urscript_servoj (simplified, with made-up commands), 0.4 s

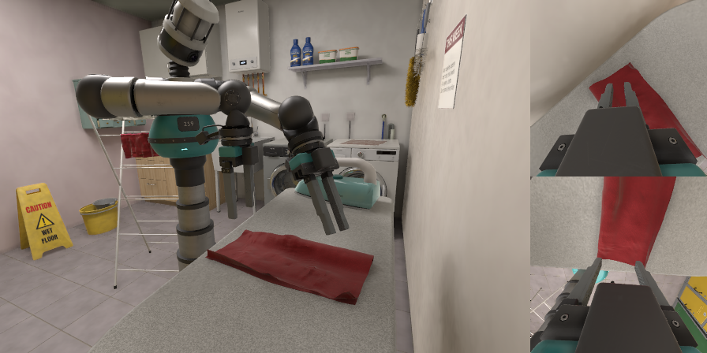R joints 87 10 -91 77 -93 87 -152, 444 35 971, 1 1 -100, 62 -78 0, 62. L joints 67 26 -61 72 43 -75 42, 622 145 973, 53 3 -85, 5 -100 -1, 20. Torso joints 288. Camera 959 -147 1174, -88 41 -24, 43 90 -3
right: servoj([1.5140, 0.1807, -1.5940, 1.3449, -1.6192, 1.5129, -2.6467])
right: rq_move(57)
left: servoj([1.1645, 0.4525, -1.0706, 1.2508, 0.7497, -1.3142, 0.7310])
left: rq_move(191)
set_torso([0.288])

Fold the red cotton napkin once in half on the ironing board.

right: servoj([1.5217, 0.1836, -1.5889, 1.3455, -1.6127, 1.5219, -2.6487])
left: servoj([1.1734, 0.4623, -1.0735, 1.2661, 0.7603, -1.3269, 0.7346])
